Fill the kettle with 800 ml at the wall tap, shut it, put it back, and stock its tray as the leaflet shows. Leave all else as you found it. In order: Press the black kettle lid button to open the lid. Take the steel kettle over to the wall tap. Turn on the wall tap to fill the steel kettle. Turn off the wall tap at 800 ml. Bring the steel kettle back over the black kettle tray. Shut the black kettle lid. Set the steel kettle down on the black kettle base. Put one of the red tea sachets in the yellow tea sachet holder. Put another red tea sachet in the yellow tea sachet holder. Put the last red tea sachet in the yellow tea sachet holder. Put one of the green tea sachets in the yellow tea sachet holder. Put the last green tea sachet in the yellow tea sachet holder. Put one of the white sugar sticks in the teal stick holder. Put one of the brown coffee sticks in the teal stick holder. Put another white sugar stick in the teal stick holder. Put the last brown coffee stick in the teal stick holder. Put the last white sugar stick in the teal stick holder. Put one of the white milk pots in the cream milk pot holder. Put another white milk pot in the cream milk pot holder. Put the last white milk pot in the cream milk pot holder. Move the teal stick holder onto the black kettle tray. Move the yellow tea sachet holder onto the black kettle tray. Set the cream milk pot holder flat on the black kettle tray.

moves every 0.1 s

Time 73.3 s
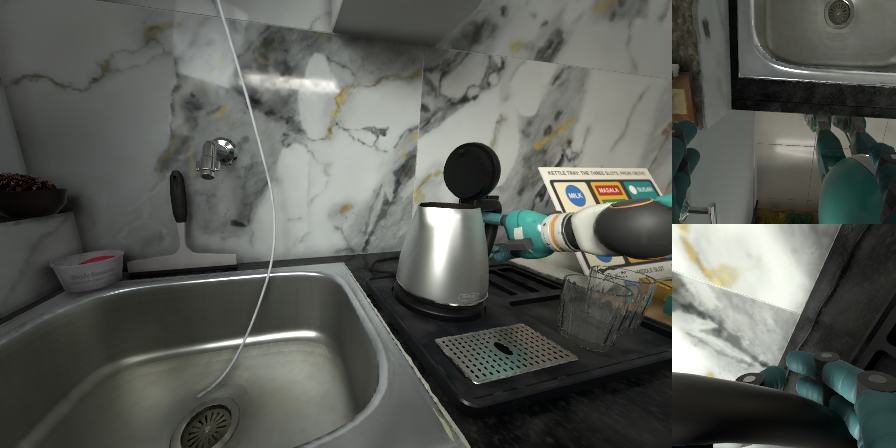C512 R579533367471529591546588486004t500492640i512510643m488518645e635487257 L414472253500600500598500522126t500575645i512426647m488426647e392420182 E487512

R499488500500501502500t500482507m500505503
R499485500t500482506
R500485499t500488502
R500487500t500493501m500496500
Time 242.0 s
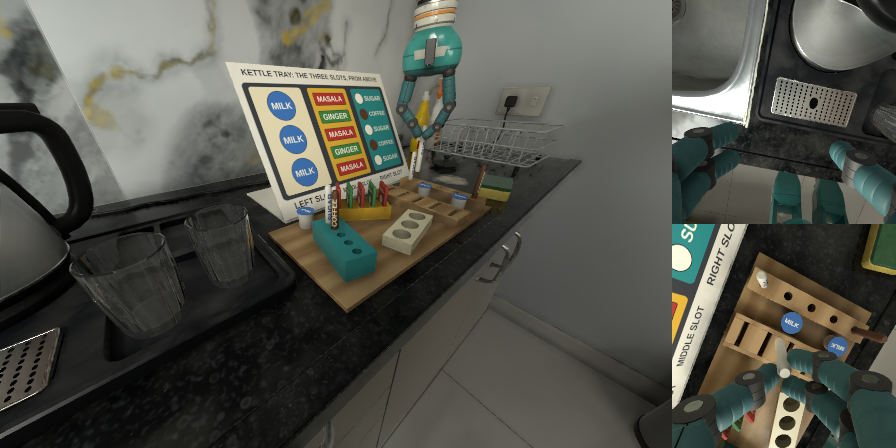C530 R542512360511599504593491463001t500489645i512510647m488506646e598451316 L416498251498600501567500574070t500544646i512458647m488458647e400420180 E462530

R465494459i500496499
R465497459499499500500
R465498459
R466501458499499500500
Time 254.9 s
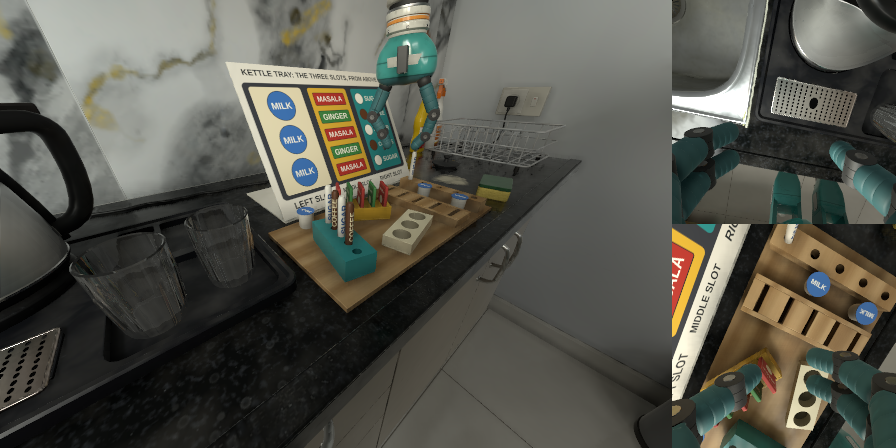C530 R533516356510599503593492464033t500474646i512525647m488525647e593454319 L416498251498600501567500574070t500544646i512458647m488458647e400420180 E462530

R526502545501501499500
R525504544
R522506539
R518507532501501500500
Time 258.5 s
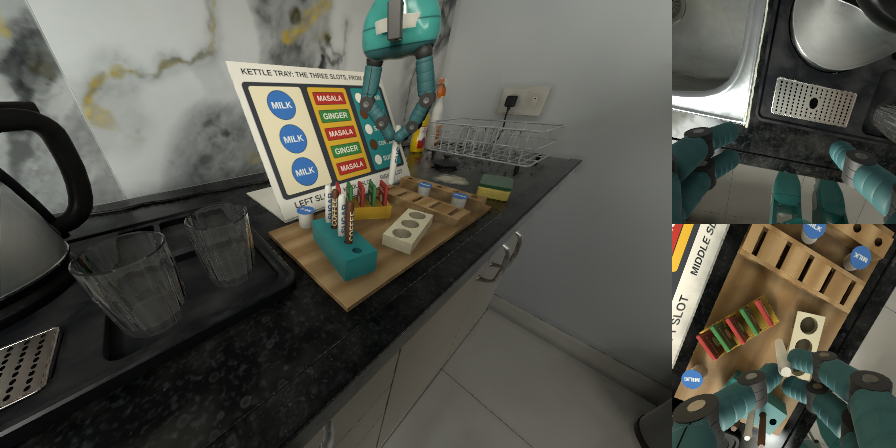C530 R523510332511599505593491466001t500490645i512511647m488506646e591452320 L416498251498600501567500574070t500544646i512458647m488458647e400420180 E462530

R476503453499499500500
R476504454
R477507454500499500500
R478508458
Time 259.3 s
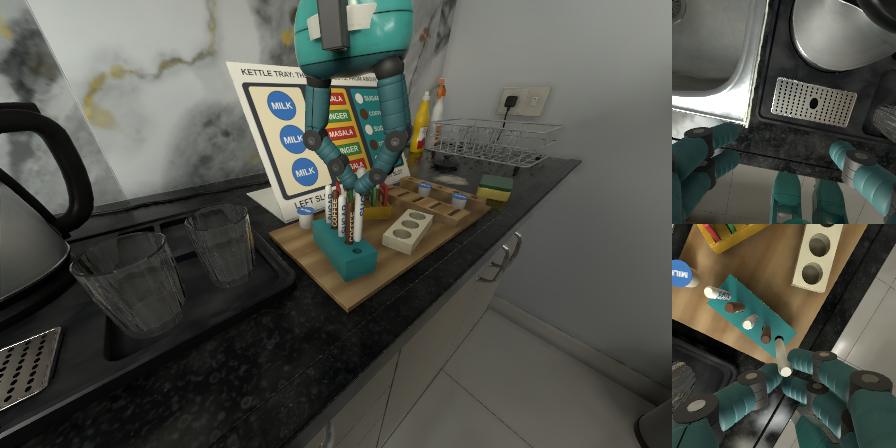C530 R508517303510599505594492468001t500490645i512511647m488506646e572457326 L416498251498600501567500574070t500544646i512458647m488458647e400420180 E462530

R499504498499500500500
hold
R499501500
hold
hold
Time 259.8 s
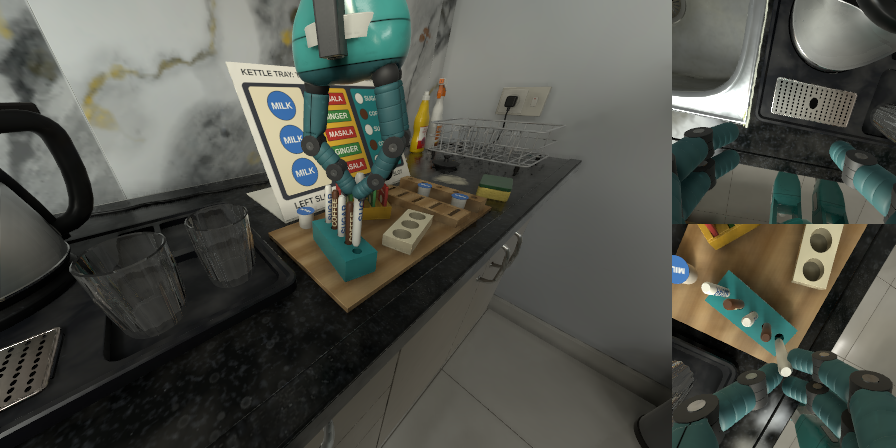C530 R507518302511599504594491467001t500490645i512511647m488506646e571458326 L416498251498600501567500574070t500544646i512458647m488458647e400420180 E462530

R501503500
R501506500500500499500
R501507500
R500508500
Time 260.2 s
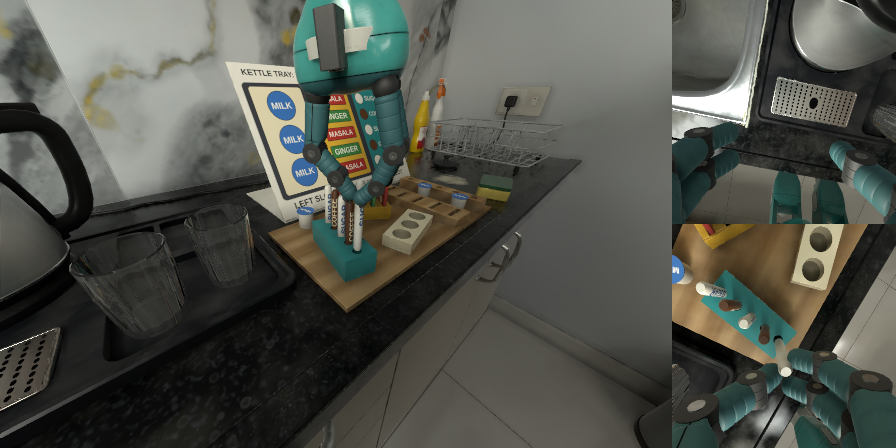C530 R508520302512599504594490467001t500490645i512511647m488506646e571459326 L416498251498600501567500574070t500544646i512458647m488458647e400420180 E462530

R500511500
R500513500
R500514500
R500514500e499504500
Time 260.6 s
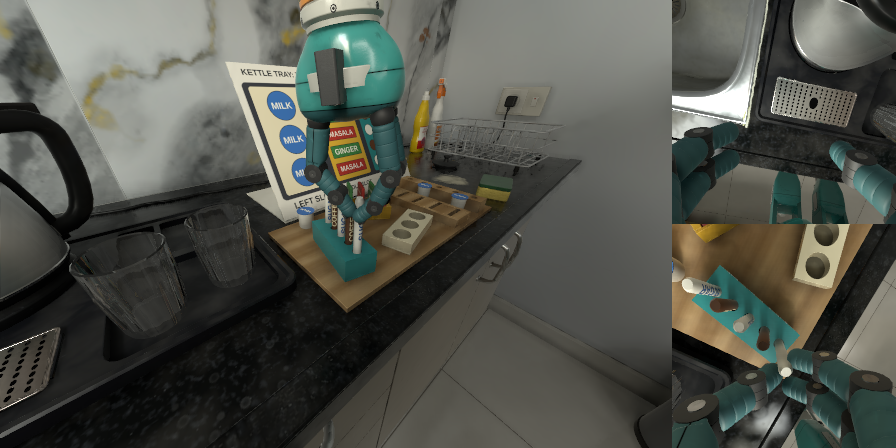C530 R508525302512599504594490467001t500490645i512511647m488506646e570462327 L416498251498600501567500574070t500544646i512458647m488458647e400420180 E462530

R500509500
R500504501
hold
hold
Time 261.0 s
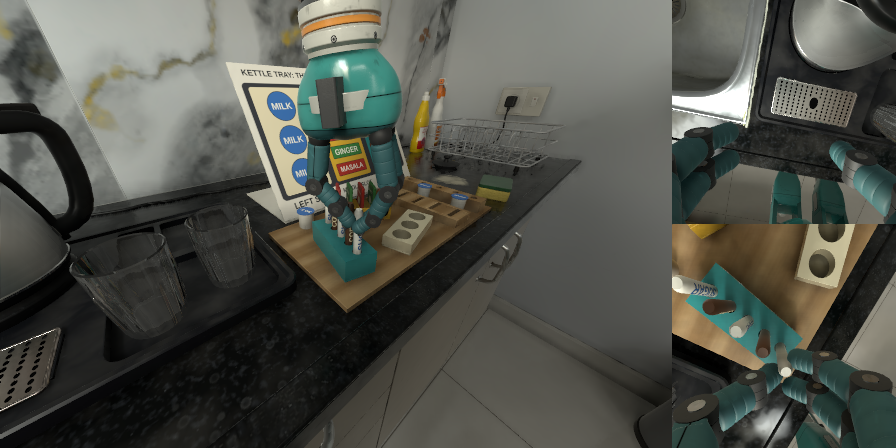C530 R508528302512599504594490467001t500490645i512511647m488506646e570463327 L416498251498600501567500574070t500544646i512458647m488458647e400420180 E462530

hold
R500500499t500501500i500497499
R500501500t500501500i500499500
R500501500t500499500i500502500m500502500
Rt500497500i500503500m500503500
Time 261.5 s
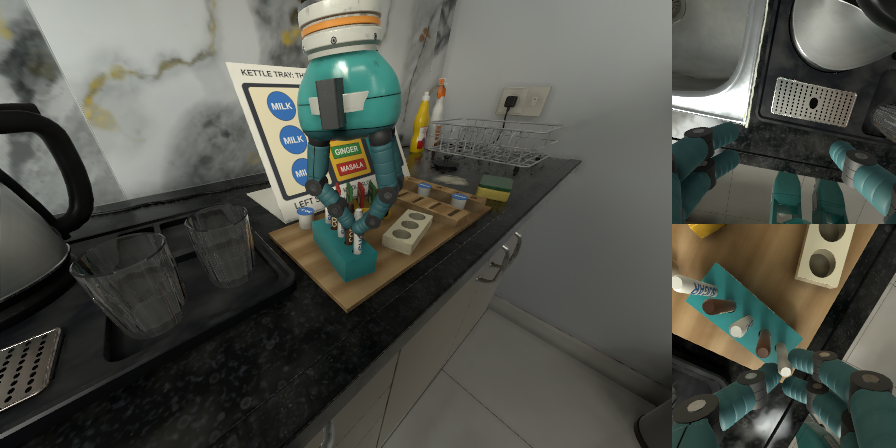C530 R508528302512599504594490467002t500490646i512512647m488506646e570463327 L416498251498600501567500574070t500544646i512458647m488458647e400420180 E462530

Rt500496500i500504500m500505500
R500499500t500492500i500507500m500510501
R500490500t500485500i500514500m500518501
R499481502t500479500i500521500m500522501
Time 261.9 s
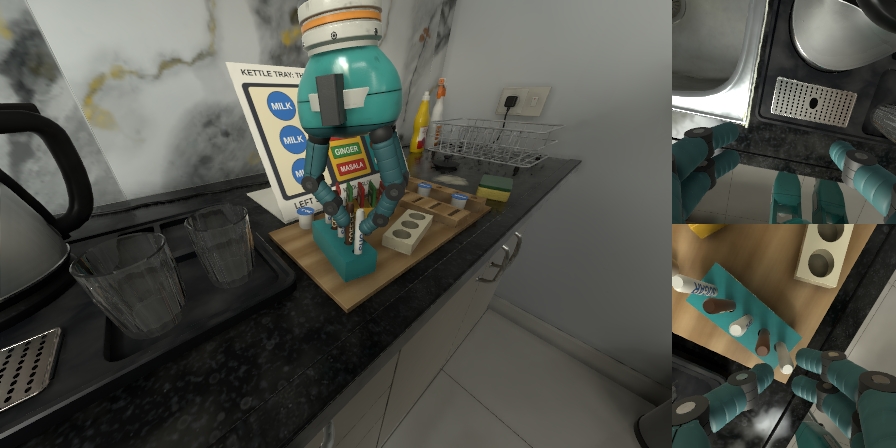C530 R508527302512599504594490467019t500481646i512519647m488516647e570462326 L416498251498600501567500574070t500544646i512458647m488458647e400420180 E462530

R495479509500499501500i500516500m500519500
R489481518499498501500i500509499
R482482528499498501500
R478485536499497502500
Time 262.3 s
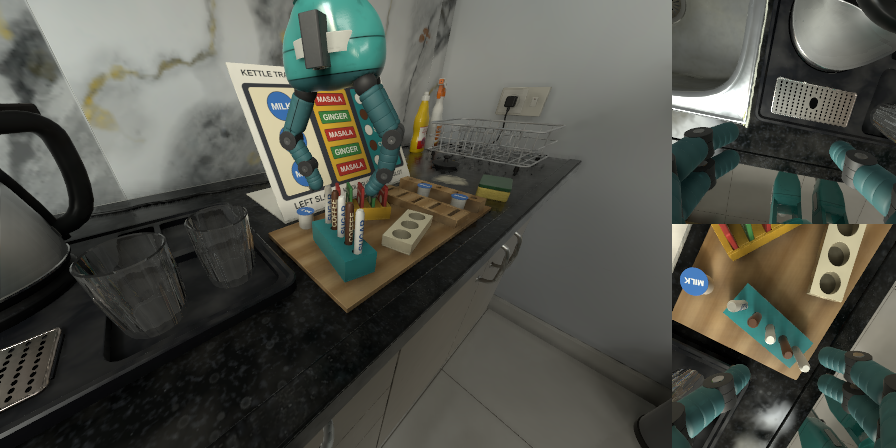C530 R503518310510599503595491470052t500465646i512534647m488534647e569458326 L416498251498600501567500574070t500544646i512458647m488458647e400420180 E462530

R476491540498496502500
R475498541498496502500
R477510538499497502500
R480522533499497502500
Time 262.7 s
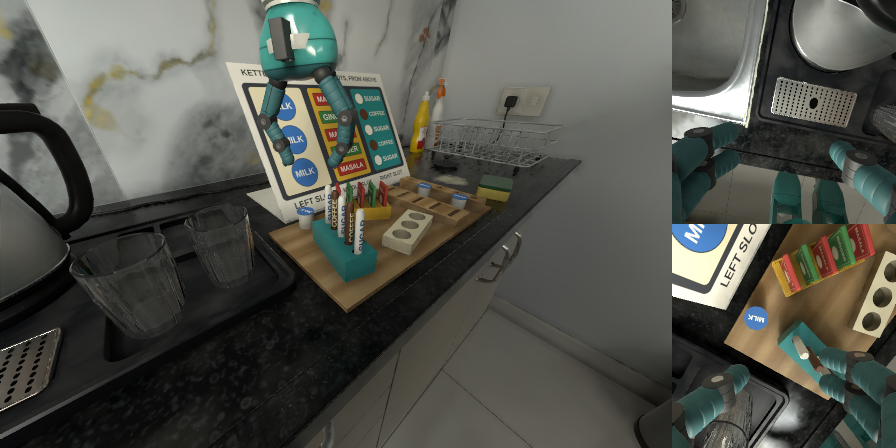C530 R492517327507600500597493475053t500464646i512535646m488535647e563460327 L416498251498600501567500574070t500544646i512458647m488458647e400420180 E462530

R486534524499497502500
R491540514500497502500e494517501
R496533506500498502500
R499521502
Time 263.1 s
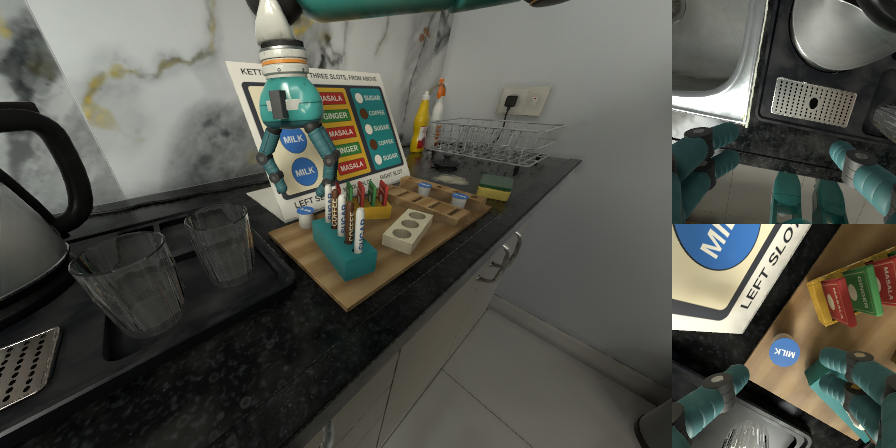C530 R488532334505600498598495479053t500464646i512535646m488535647e559467327 L416498251499600501567500574070t500544646i512458647m488458647e399420180 E462530

R500511500
R500507500
R500503500
hold
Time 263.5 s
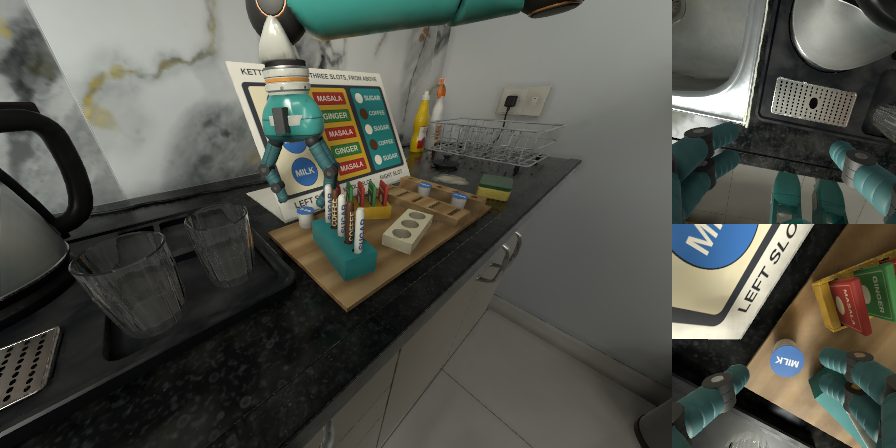C530 R488535335504600499598495479053t500464646i512535646m488535647e559469327 L416498251498600501567500574070t500544646i512458647m488458647e400420180 E462530

hold
R501507499t500505500i500496500m500496500
R502514499t500512500i500488500m500488500
R501516499t500513500i500488500m500488500
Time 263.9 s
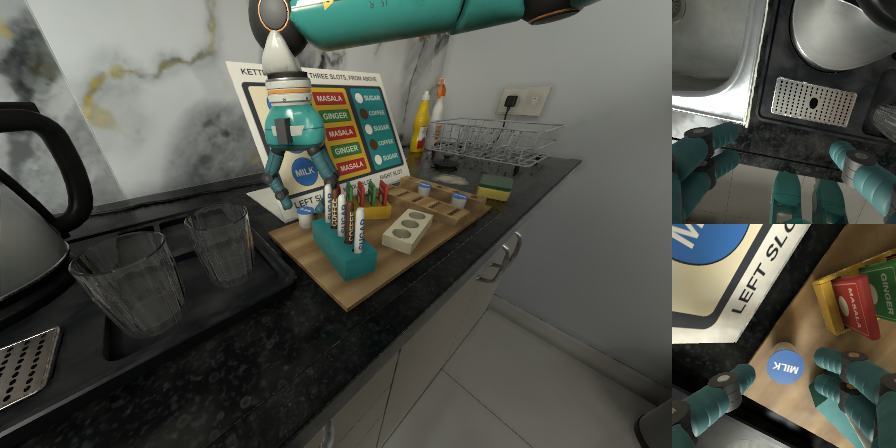C530 R488539334504600499598495479039t500472646i512528647m488528647e559470327 L415498251498600501567500574070t500544646i512458647m488458647e399420180 E462530

R500514500t500512500i500488500m500488500
R500510500t500506500i500495500m500495500
R500506500t500504500i500495500m500495500
Rt500503499i500499500m500498500
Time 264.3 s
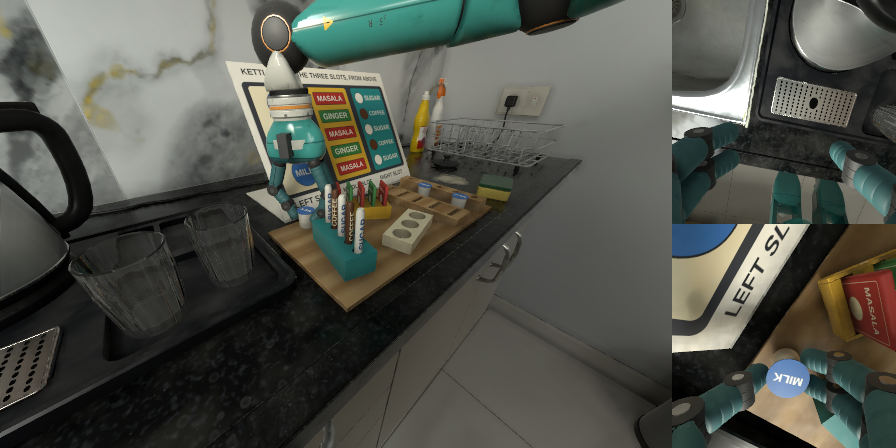C530 R488543334504600499598495479022t500481646i512520647m488520647e559473327 L416498251498600501567500574070t500544646i512458647m488458647e400420180 E462530

Rt500506498i500496499m500496499
Rt500502500i500499500m500499500
Rt500504499i500496499m500496499
Rt500507497i500494498m500494498
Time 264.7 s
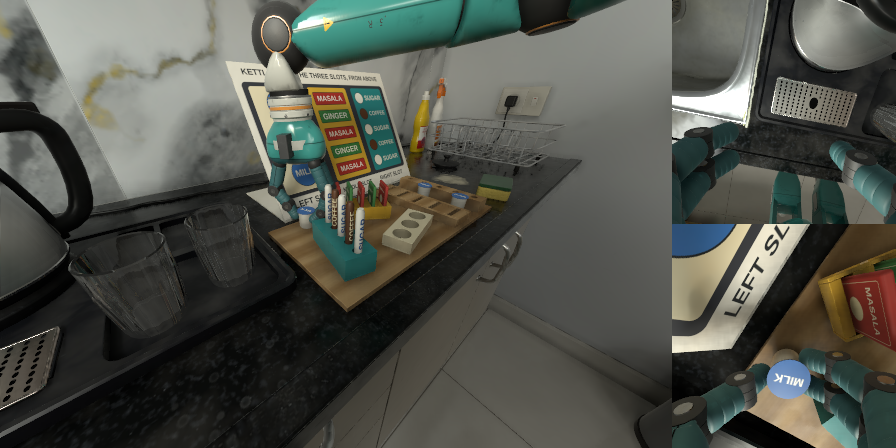C530 R488543334504600499598495479019t500482646i512519646m488519647e559473327 L416498251498600501567500574070t500544646i512458647m488458647e400420180 E462530

R501498500t500508497i500493498m500493498
R502487500500502500500i500494498m500494498
R506475500500504500500
R518469500500508500500
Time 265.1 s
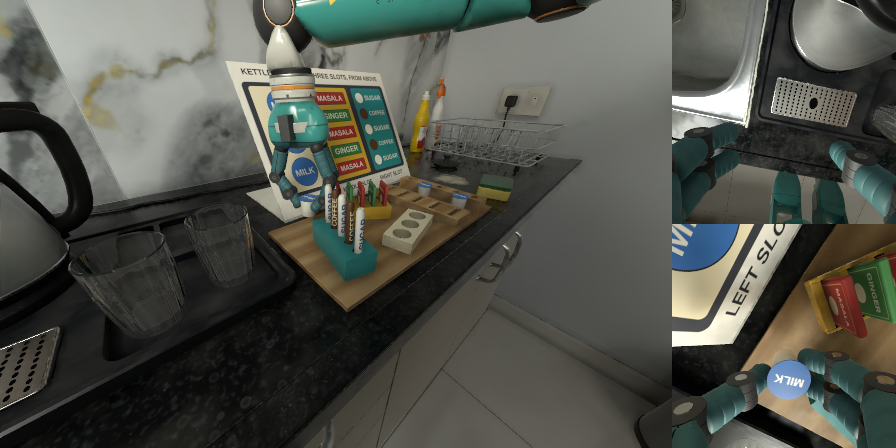C530 R489537334504600499597496476018t500483645i512518646m488518646e561470327 L416498251498600501567500574070t500544646i512458647m488458647e400420180 E462530

R531468500500512500500
R541473500500515500500
R546480500500516500500
R548486500499517499500
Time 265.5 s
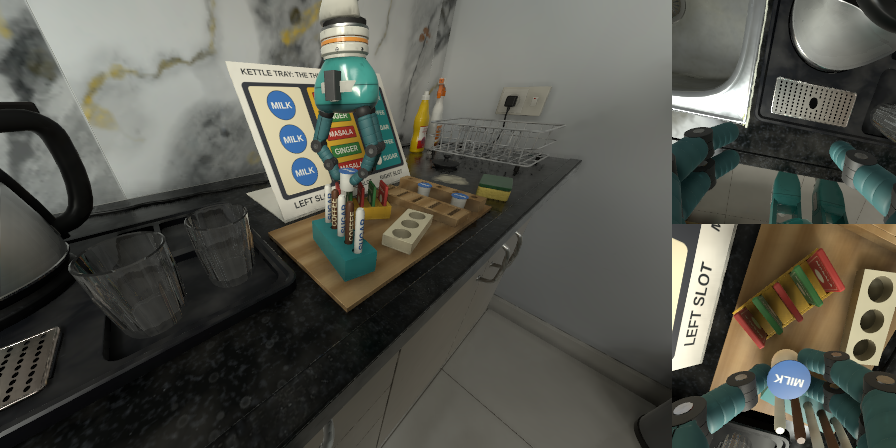C530 R509525334503600499588496453018t500483645i512518646m488518646e578462325 L416498251499600501567500574070t500544646i512458647m488458647e399420180 E462530

R548491500499518499500
R549497499500518500500
R548504499500517500500
R543514500499515500500
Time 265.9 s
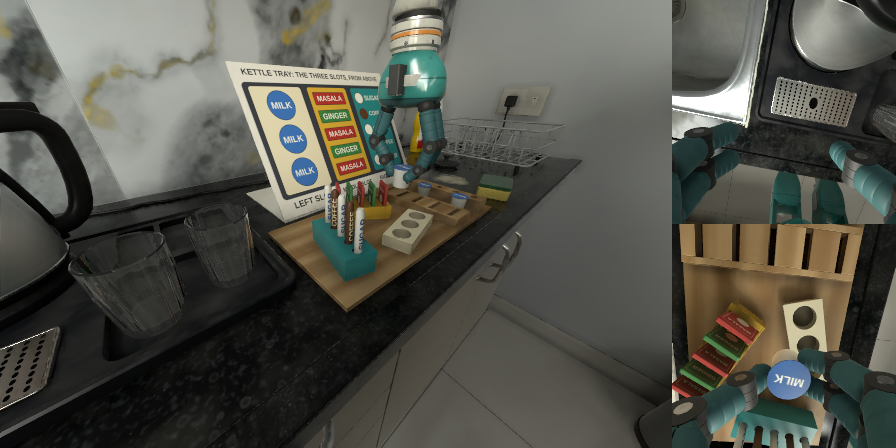C530 R530525334503600498573496431018t500483645i512518646m488518646e597455318 L416498251499600501567500574070t500544646i512458647m488458647e399420180 E462530

R535523500499513500500
R521523500500510499500
R508518500500506499500
R501511500
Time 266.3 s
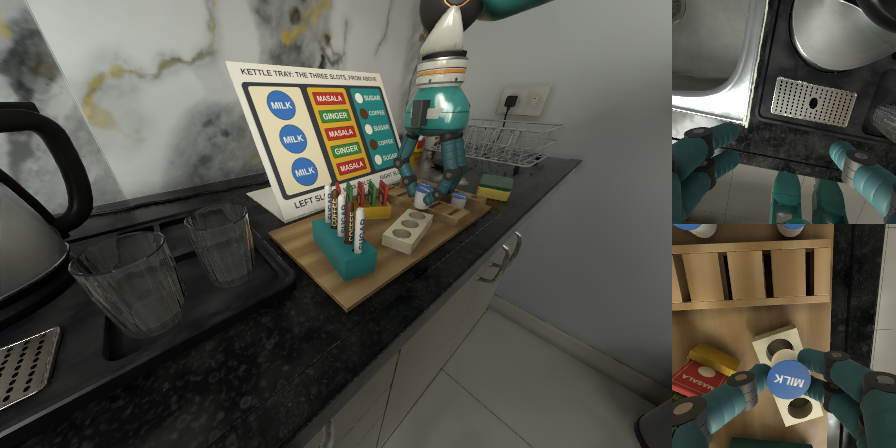C530 R538534334503600496563495423018t500483645i512518646m488518646e604455313 L415498251499600501567500574070t500544646i512458647m488458647e400420180 E462530

R500507500500501500500
hold
hold
hold
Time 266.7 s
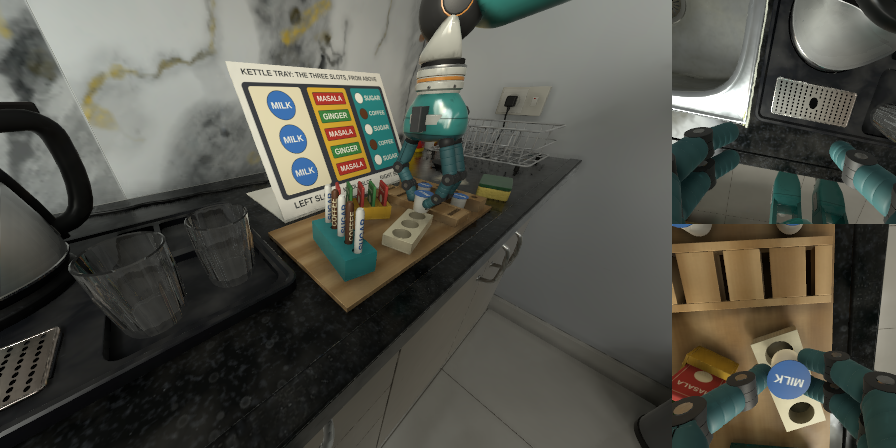C530 R538535334503600497563495422018t500483645i512518646m488518646e604456314 L416498251498600501567500574070t500544646i512458647m488458647e399420180 E462530

R499503502500500498500
R498506504501500496500
R498507503
R499507501500500499500e497500502
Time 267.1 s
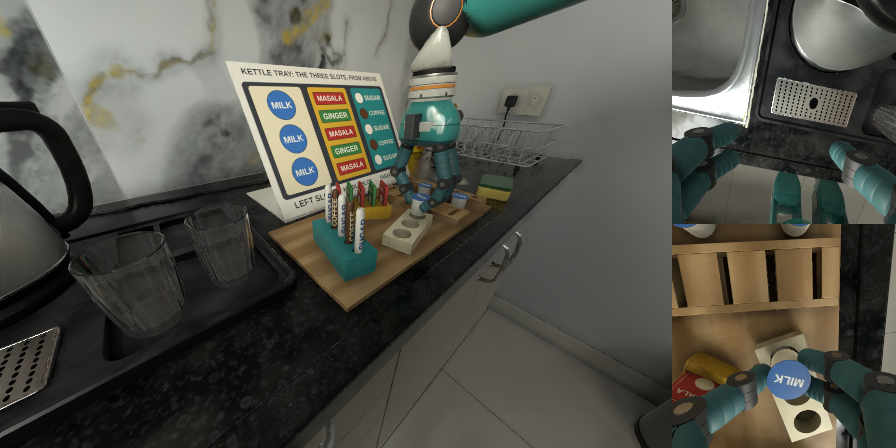C530 R537537335507600497563494422018t500483645i512518646m488518646e602458315 L416498251498600501567500574070t500544646i512458647m488458647e400420180 E462530

R500509500
R500510500
R500508500
R500503500
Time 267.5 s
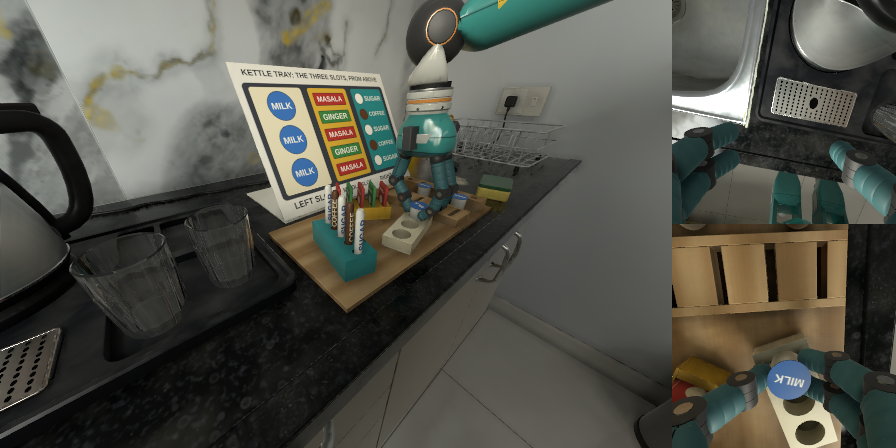C530 R537541335507600497563494422018t500483645i512518646m488518646e601459316 L415498251498600501567500574070t500544646i512458647m488458647e400420180 E462530

R500502500
hold
Ri500494498m500493498
hold
Rt500505499i500495499m500495499
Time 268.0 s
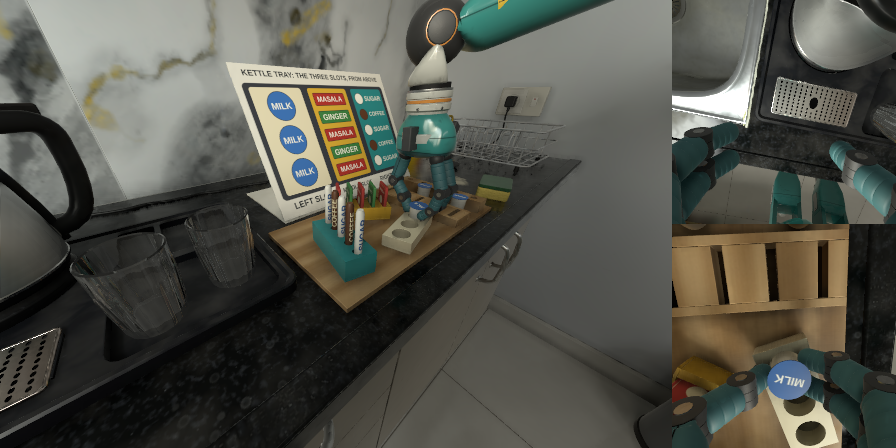C530 R537541335506600497563494422018t500483645i512518646m488518646e601459316 L416498251498600501567500574070t500544646i512458647m488458647e400420180 E462530

R501502500t500502500i500498500m500498500
R501503500t500499500i500501500m500501500
Rt500497500i500502500m500502500
Rt500496500i500503499m500503499
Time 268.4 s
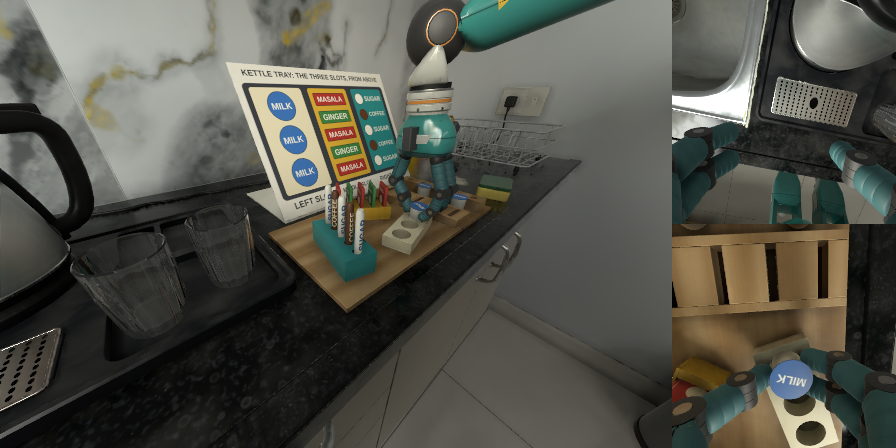C530 R537541335506600497563494422020t500483644i512521647m488521647e601459316 L416498251499600501567500574070t500544646i512458647m488458647e400420180 E462530

Rt500494500i500504499m500504499
R501500500t500483502i500513500m500512500
R501490500t500476501i500514500m500517500
R504480503500502500500t500476501i500509500
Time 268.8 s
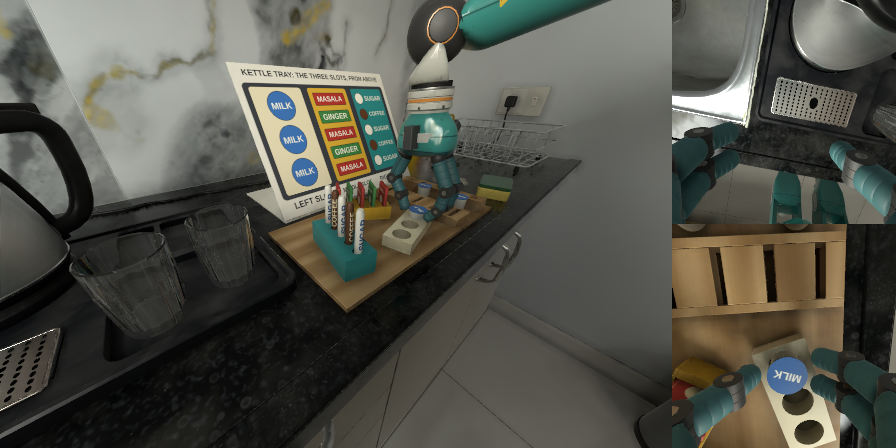C530 R537539335507600497563494422044t500469645i512531646m488531646e601458316 L415498251499600501567500574070t500544646i512458647m488458647e400420180 E462530

R516476510500504501500t500492500i500504500m500505500
R529479517500506501500t500502500m500499500
R538487522500507501500
R541494525499508502500
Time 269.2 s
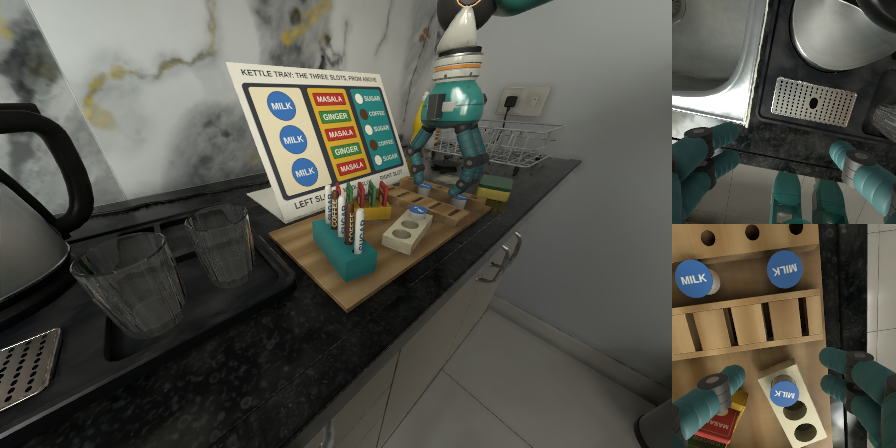C530 R549531342505600497556495417055t500462645i512535646m488536646e609452310 L416498251498600501567500574070t500544646i512458647m488458647e400420180 E462530

R539500524500508502500
R533504520500507501500
R521508512
R509510506500502500500
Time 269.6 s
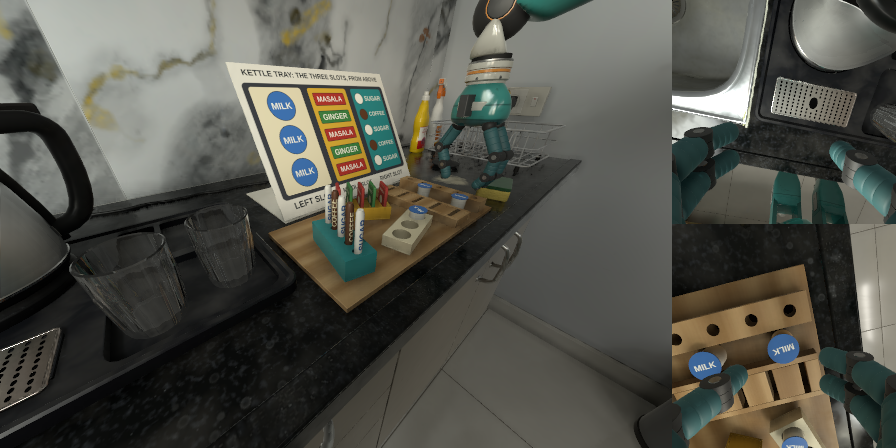C530 R562532351502600496548495412054t500463645i512535646m488535646e613449305 L416498251498600501567500574070t500544646i512458647m488458647e400420180 E462530

R502509502
R501505501
R500502500
hold
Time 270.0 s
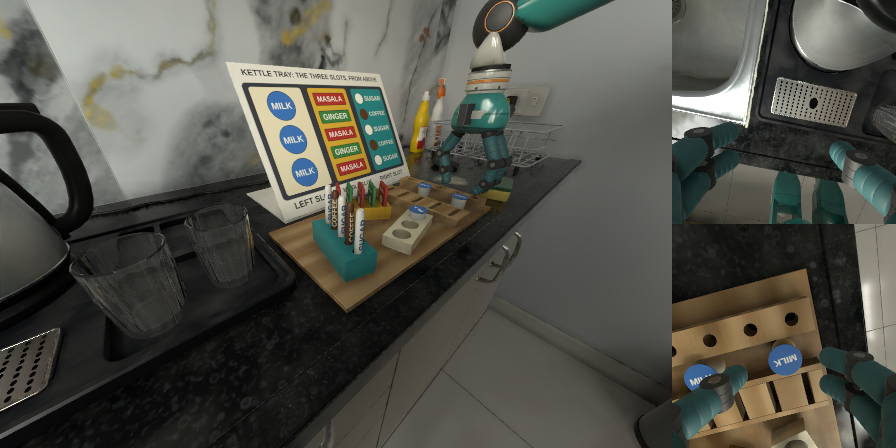C530 R563535351502600496547495412054t500463645i512535646m488535646e613450306 L416498251498600501567500574070t500544646i512458647m488458647e400420180 E462530

hold
R500500500
R500501500t500504500i500496500m500496500
R500506500t500512500i500488500m500488500
R500512500m500488500
R500515500t500512500i500488500m500488500
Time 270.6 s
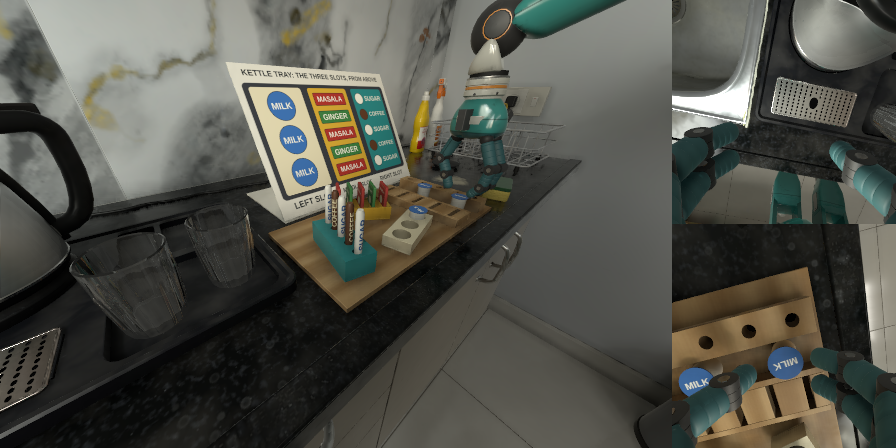C530 R563537351502600496547495412036t500472645i512526646m488526646e612451306 L416498251498600501567500574070t500544646i512458647m488458647e400420180 E462530

R500514499t500501500i500499500m500499500
R500510499t500504499i500497499m500497499
R500506500t500504500i500495500m500495500
Rt500504500i500496500m500496500
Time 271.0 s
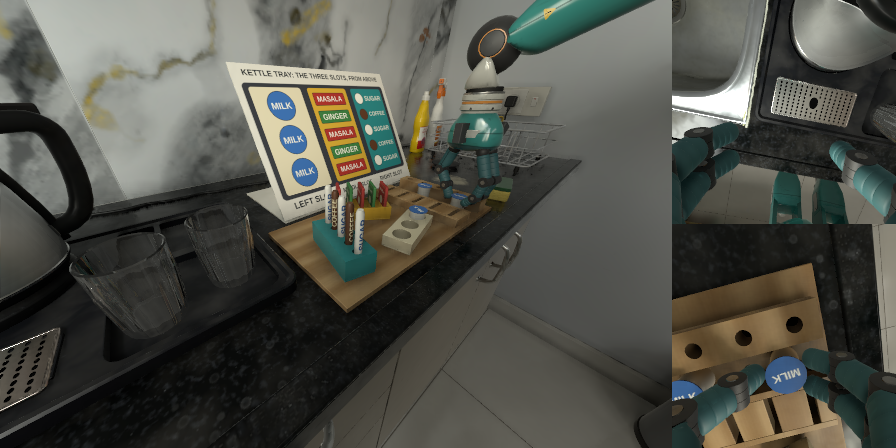C530 R563542351502600496547495412025t500478645i512521646m488521646e612453307 L416498251498600501567500574070t500544646i512458647m488458647e400420180 E462530

Rt500503501i500496501m500496501
Rt500501500i500500499m500500499
Rt500504498i500498499m500498499
Rt500507497i500496498m500496498
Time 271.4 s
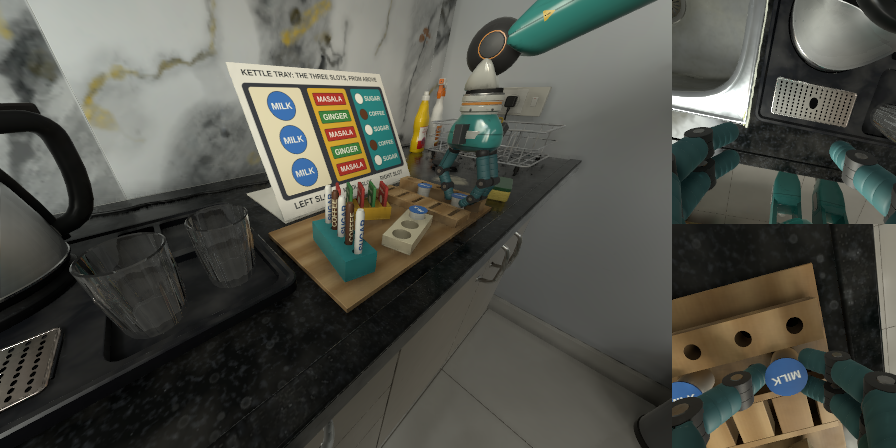C530 R563542351502600496547495412021t500480645i512519646m488519646e612453307 L416498251498600501567500574070t500544646i512458647m488458647e400420180 E462530

R500498500
R497488498501499500500t500506498i500494498m500494498
R492478494501498500500
R479477484500496500500m500495499
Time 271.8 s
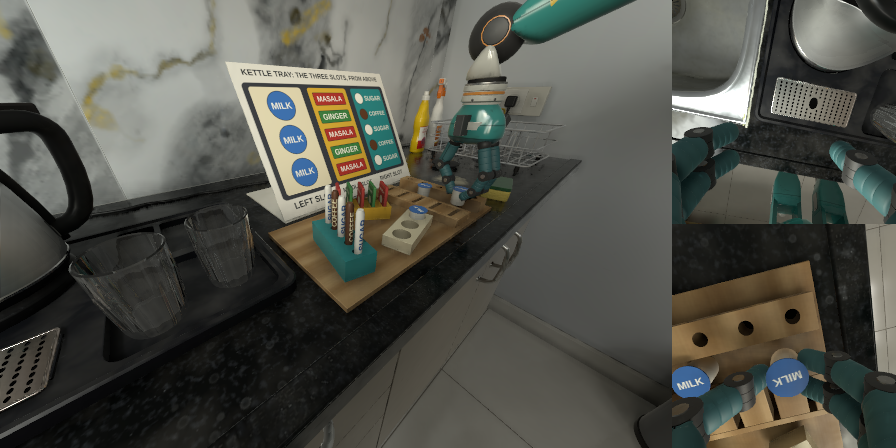C530 R562537350502600497548496413019t500482644i512518646m488518645e613451306 L416498251498600501567500574070t500544646i512458647m488458647e400420180 E462530

R465481474499494500500
R458488469499493500500
R456495468500493500500e484506514
R457499469500493500500
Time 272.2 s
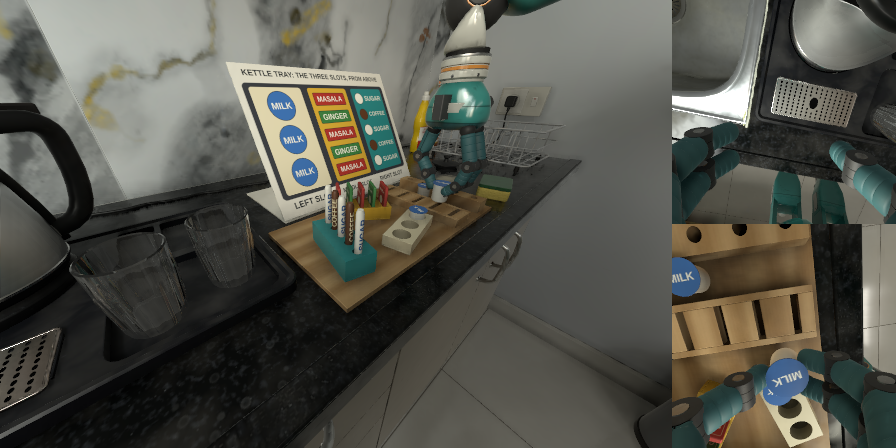C530 R544532337503600497557496418018t500482644i512518646m488517646e608452310 L415498251498600501567500574070t500544646i512458647m488458647e400420180 E462530

R462503472500494500500
R475506481500496500500
R487508490499498501500
R495507495499499501500
